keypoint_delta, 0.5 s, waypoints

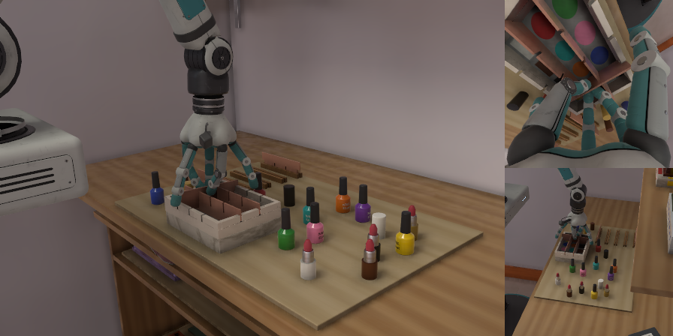R -102 330 945, -7 100 -1, -62 -4 79, 2, tips 0 -8 146, 89 -29 145, 6 7 146, -6 7 147, -89 -29 145. Base. Camera 1270, -1 30 95, 100 5 0

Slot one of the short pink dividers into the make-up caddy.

R498489499499501505505501498t500505497i500500500m496495497r505495496l500500500 B500500500
